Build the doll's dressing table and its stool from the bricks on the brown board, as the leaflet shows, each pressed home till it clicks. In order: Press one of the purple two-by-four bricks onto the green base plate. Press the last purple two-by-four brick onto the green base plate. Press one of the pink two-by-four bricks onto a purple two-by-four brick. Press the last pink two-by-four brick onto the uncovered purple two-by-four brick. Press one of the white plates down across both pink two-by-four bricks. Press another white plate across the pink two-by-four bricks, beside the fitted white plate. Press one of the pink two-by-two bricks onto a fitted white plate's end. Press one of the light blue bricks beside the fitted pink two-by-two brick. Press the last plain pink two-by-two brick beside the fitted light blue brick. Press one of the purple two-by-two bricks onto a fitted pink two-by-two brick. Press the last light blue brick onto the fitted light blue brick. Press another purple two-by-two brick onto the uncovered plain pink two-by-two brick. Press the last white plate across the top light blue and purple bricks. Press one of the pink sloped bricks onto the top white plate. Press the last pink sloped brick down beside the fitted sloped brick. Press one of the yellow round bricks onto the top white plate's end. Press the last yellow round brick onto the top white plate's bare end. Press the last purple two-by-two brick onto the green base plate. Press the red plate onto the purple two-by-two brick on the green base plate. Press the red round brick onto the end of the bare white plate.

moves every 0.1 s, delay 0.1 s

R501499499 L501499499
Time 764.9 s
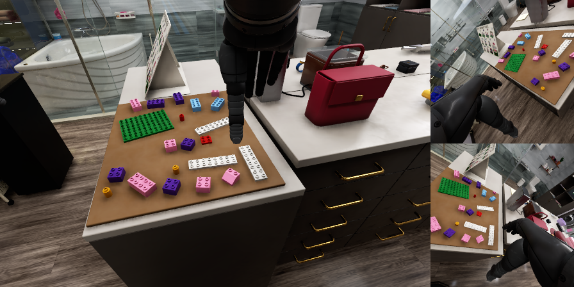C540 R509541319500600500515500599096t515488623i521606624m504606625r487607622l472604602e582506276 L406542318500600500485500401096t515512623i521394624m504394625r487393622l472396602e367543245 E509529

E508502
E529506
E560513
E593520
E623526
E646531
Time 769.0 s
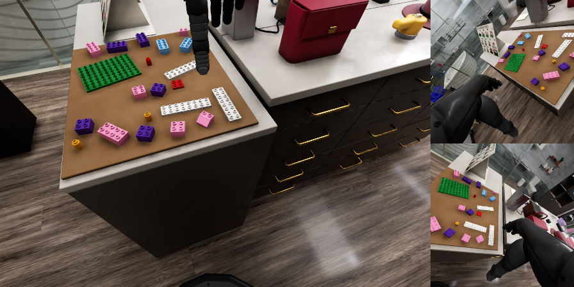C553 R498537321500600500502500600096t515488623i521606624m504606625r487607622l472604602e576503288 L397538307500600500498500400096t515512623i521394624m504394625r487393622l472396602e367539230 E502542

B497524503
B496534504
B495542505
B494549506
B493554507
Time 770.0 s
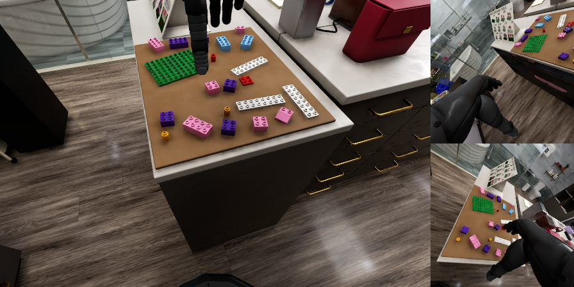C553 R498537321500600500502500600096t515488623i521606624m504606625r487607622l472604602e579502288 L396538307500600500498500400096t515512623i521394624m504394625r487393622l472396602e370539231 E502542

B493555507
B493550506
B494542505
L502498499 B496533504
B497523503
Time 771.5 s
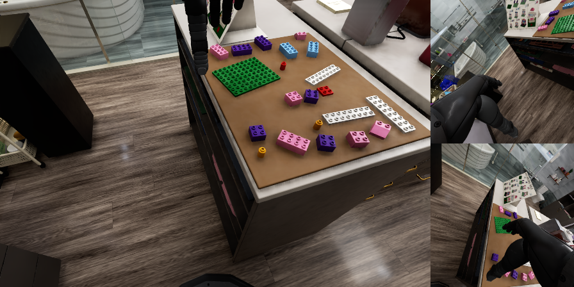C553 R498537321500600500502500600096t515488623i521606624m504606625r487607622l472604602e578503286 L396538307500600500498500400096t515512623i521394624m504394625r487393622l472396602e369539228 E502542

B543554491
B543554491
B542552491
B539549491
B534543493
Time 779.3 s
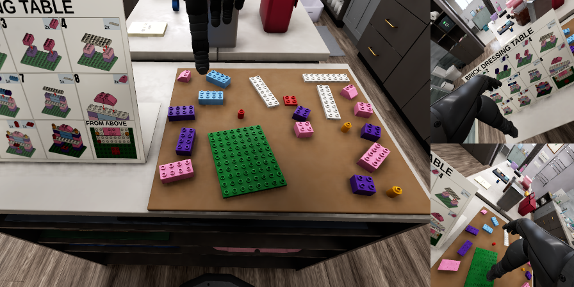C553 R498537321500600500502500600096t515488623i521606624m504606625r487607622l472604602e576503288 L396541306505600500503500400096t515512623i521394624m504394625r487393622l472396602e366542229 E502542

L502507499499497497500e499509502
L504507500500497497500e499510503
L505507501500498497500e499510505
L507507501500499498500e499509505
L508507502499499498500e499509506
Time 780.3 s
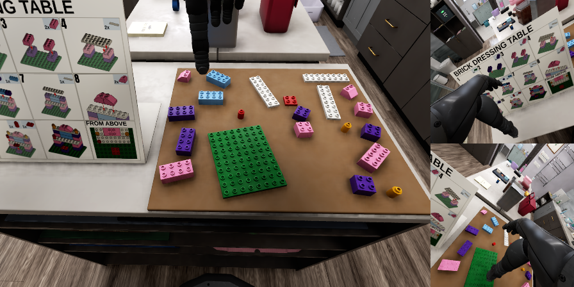C553 R498537321500600500502500600096t515488623i521606624m504606625r487607622l472604602e576503288 L401549308514599498509497400096t515512623i521394624m504394625r487393622l472396602e365551234 E502542

Re499498499 L515502504e501500510
Re499499499 L515501504499500500500e501497509
L515500503500500501500e501497510
Re499500499 L515499503500500502500e502494510
L515498503500500503500e502494510
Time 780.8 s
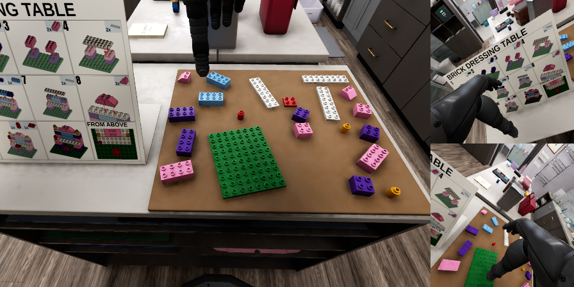C553 R498537322500600500502500600096t515488623i521606624m504606625r487607622l472604602e576503288 L407551311513599498509497400096t515512623i521394624m504394625r487393622l472396602e366552239 E502542

Re499499499 L513497502500499503500e502492507
L512497501500499503500e503492505
Re499503502 L510497500501499503500e501491504
L509497500501499503500e502493504
L508497500501498503500e502493503
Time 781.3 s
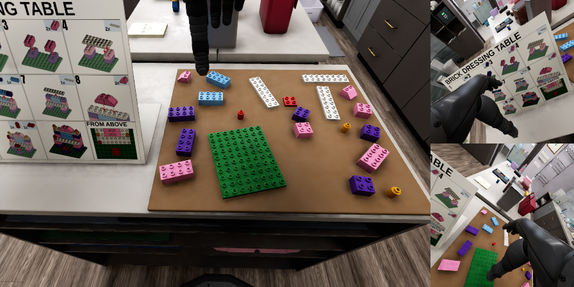C553 R498537321500600500502500600096t515488623i521606624m504606625r487607622l472604602e576502287 L412550312508600498510497401096t515512623i521394624m504394625r487393622l472396602e367548243 E502542

L507496500500498503500e502491502
L506496499500499503500e502490502
L505496498501499503500e502492501
L504497498501498503500e501493499
L503497498501498503500e501493499
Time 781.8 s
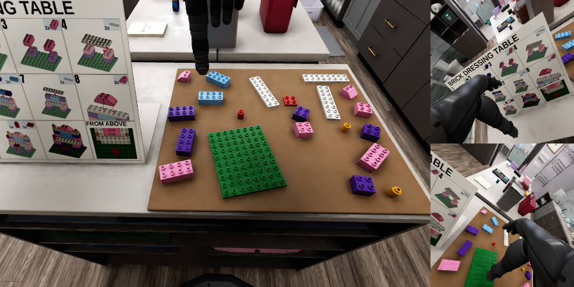C553 R498537321500600500502500600096t515488623i521606624m504606625r487607622l472604602e576503288 L415549312503600499513499401096t515512623i521394624m504394625r487393622l472396602e367543244 E502542

hold
L502497499500499502500
hold
hold
hold
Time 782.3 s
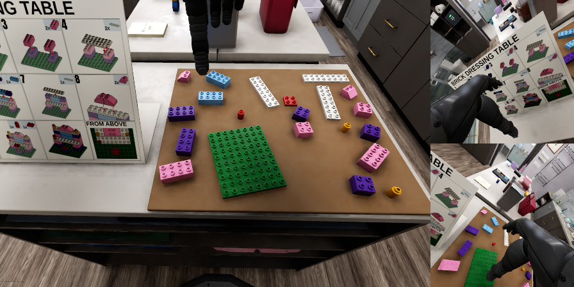C553 R498537321500600500502500600096t515488623i521606624m504606625r487607622l472604602e576503288 L415548312500600500515499401096t515512623i521394624m504394625r487393622l472396602e368541244 E502542

L501498498
hold
hold
L501499499
hold
hold
hold
L502498498
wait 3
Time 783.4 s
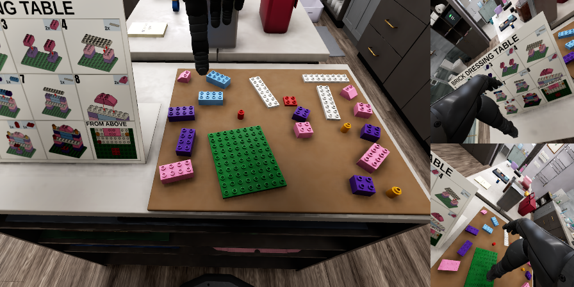C553 R498537321500600500502500600096t515488623i521606624m504606625r487607622l472604602e576503288 L415548312500600499515499401096t515512623i521394624m504394625r487393622l472396602e368541244 E502542

hold
Li499500500m500513500r500505501
Li496500500m500539491r500528499l501515506
Li495500500m501557468r501560478l505546502
Li495500500m502547454r502559452l507563478
Lm502523460r504535447l506548454
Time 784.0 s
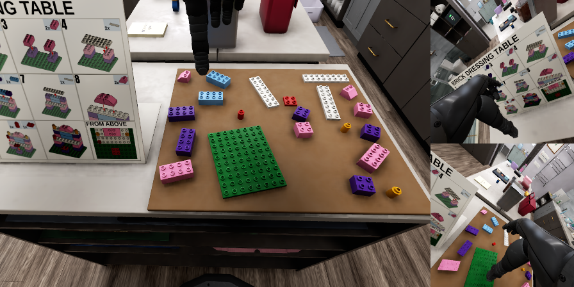C553 R498537321500600500502500600096t515488623i521606624m504606625r487607622l472604602e576503288 L415548312500600499515499401078t515512623i517395624m505444606r486440612l474428609e368541244 E502542

Ll504520457
Lm500501492r500500488l500501478
Lr500500497l501500496
Lm500500499l501500498
Ll501500498
Ll500500499
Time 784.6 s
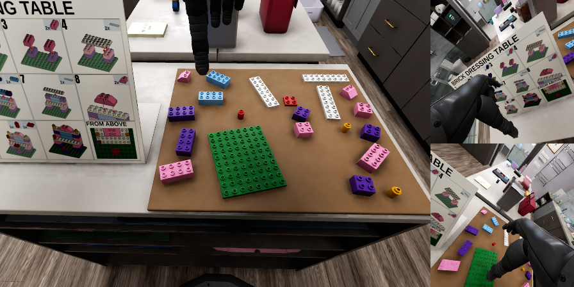C553 R498537321500600500502500600096t515488623i521606624m504606625r487607622l472604602e576503288 L415548312500600499515499401072t515512623i515395624m506456574r490460566l479462561e368541244 E502542

Ll500499499
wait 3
R508492500 Lt500497501i500502501
R518487501 L502497499501499501500i500508502
R537488503 L509492500501496501500t500493501i500514501e504487504
R552497504 L519488502500490500500t500488501i500514499e508477513
R564503506 L538491505500481500500t500488500i500511493
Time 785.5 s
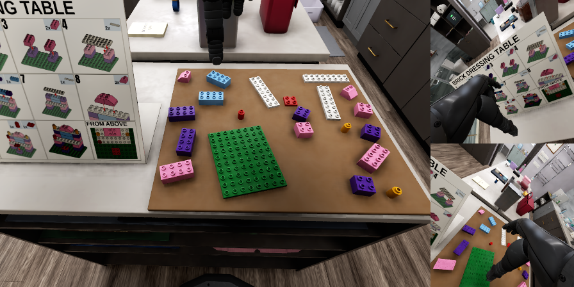C553 R504534322500600500502500600096t515488623i521606624m504606625r487607622l472604602e581503286 L416548312500600500517500401064t515509624i515403626m506456574r490460566l479461560e368540245 E502542

R566506506 L554500508500472500500t500490496i500511485
R566508506 L564508510500467501500t500490490i501511484
R564509506 L565511511500465500500t500488483i501509489e555445554
R564508506e546524475 L565512510501464500500t501490486i501503496e567441547
R564508506e543525472 L564512509501464500500t500494495i501502499e577440536
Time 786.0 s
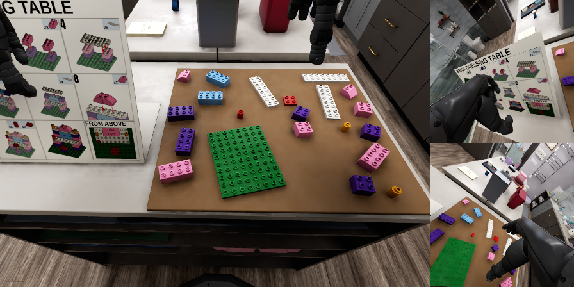C553 R534537325500600500502500600096t515488623i521606624m504606625r487607622l472604602e606513279 L439548316500600499557500418034t516489615i516423608m506456574r490460566l479461560e383518265 E502542

R564507505e540526471 L564511509501465500500t500491499i502510497m500500498r500499498l500500498e585447530
R563508505e535528472 L564513510501465499500t500498498i500501500m500501500r500499500l500500499e589460526
R561508505e531527472 L562518510501466499500t500496498i500504499m500500499r500500499e589475524
R556509505e526525473 L558526510501468500500t500502498i499495502m500500501r500500501l500500501e585488521
R542510504e518520479 L546539507500474500500t500501499e568503522
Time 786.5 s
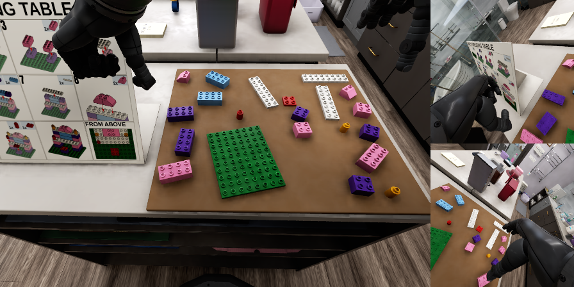C553 R564541329500600500502500600096t515488623i521606624m504606625r487607622l472604602e624526266 L469555322500600500593501463023t516480607i517428607m506457574r490460565l479461559e422495280 E502542

R526510502 L533550505500482499500e549516524
R510506501 L516558502500490499500i500499500e527523524
R501502500 L505556501
L499546499e505524520
R499498498 L499533499
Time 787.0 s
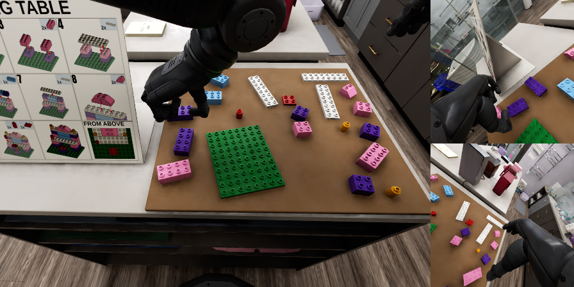C553 R576545330500600500502500600096t515488623i521606624m504606625r487607622l472604602e629532260 L484578324499600500600501490025t516481606i516425608m506456574r490460566l478461560e444501291 E502542

L500517498
hold
hold
hold
hold
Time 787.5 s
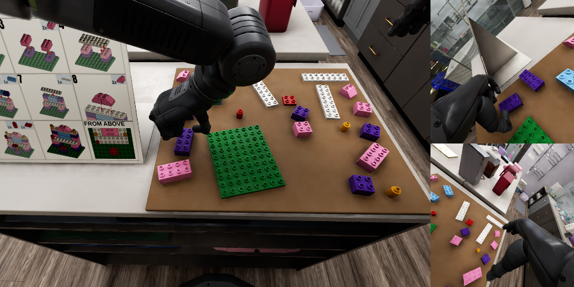C553 R576545330500600500502500600096t515488623i521606624m504606625r487607622l472604602e629532259 L484587324499600500599501490025t516481606i517425608m506456574r490460566l478461560e444506295 E502542

hold
hold
R498498499 L497499500
hold
hold
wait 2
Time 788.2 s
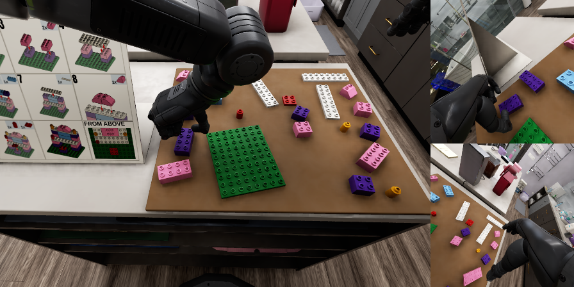C553 R576545330500600500502500600096t515488623i521606624m504606625r487607622l472604602e629532260 L483587324499600500599501490025t516481606i517425608m506456574r490460566l478461560e444506295 E502542

L500506498i500501500
L500514497500500499500t500495499i500505498m500500499r500500499l501500499
L500520497t500498500i500502500m500500501r500501500l501500500
L499519499t500496499i500504499m500500499r500500499
L499517499t501492498i501508498m500500497r500500498l500500498
L499514499t500502500i500501500m500500501r500500501l500500501
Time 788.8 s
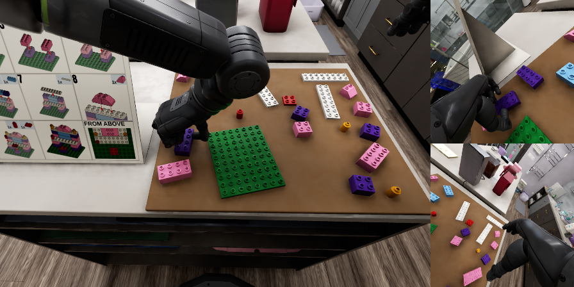C553 R576545330500600500502500600096t515488623i521606624m504606625r487607622l472604602e629532260 L484594324500600500599500490021t516478606i517429607m506456574r490460566l479461559e445509297 E502542

L499511499t500502501i499497501m500500501r500500501l500500501
L499509499t500503502i499495502m500500502l500500501
Lt500501501
Li500499500
hold
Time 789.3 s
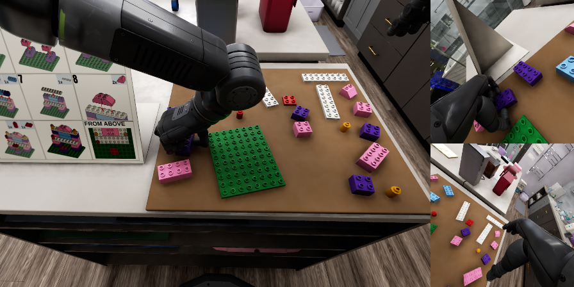C553 R576545330500600500502500600096t515488623i521606624m504606625r487607622l472604602e629532260 L483598324500600500599500490021t516478607i517427608m506456572r490460566l479461560e445512299 E502542

Li500501500m500500503
hold
L500500499
L500495499m500500504
L499492499t500498499i500501499m500500502
L499491499t501495499i501505499m500500498r500500499l500500499
L499492499t501491498i502509497r500500497l501500497
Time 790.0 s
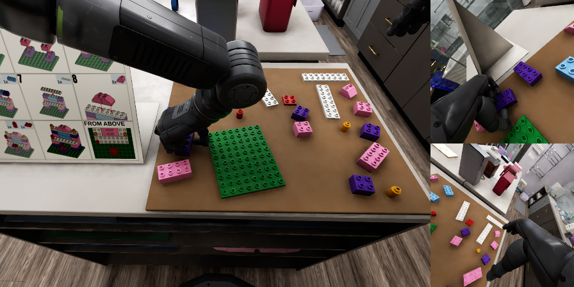C553 R576545330500600500502500600096t515488623i521606624m504606625r487607622l472604602e629532260 L484597324500600500599500490021t516478607i517428608m506457576r490460566l479461560e445511298 E502542

Lt500499500i500500501m500500499r500500501l501500500
L499498499m500500501r500500501l500500501
Lt500502500
Lt500499500i500504499
Lt500494498i501509497m500500497r500500497l501500498
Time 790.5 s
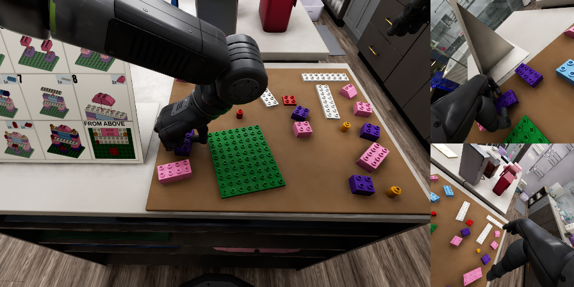C553 R576545330500600500502500600096t515488623i521606624m504606625r487607622l472604602e629532260 L484595324500600500599500490017t517476606i517430608m506457574r490460566l479461559e445510298 E502542

Lt501496500i501505500m500500501r500500501l501500500
Lt500499500i500501500m500500501r500500501
Lt501495499i501505498m500500499r500499500l500500499
Lt501490497i502509496m500500497r500500497l500500497
Lt501489496i502511495
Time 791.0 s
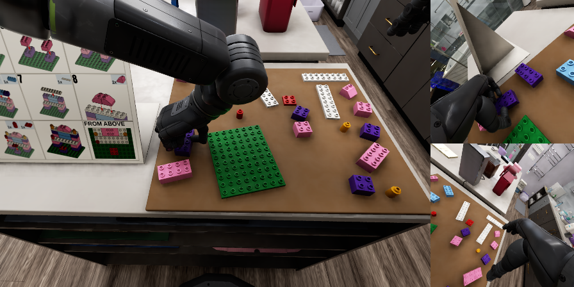C553 R576545330500600500502500600096t515488623i521606624m504606625r487607622l472604602e629532260 L484595324500600500599500490015t517475606i517433608m506457573r490460565l479461558e445510298 E502542

Lt501488496i502512495m500500497r500500497l501499497
Lm500500497r500500497
Lm500500497l501499498
Lm500500497r500500497l500500498
L499498499
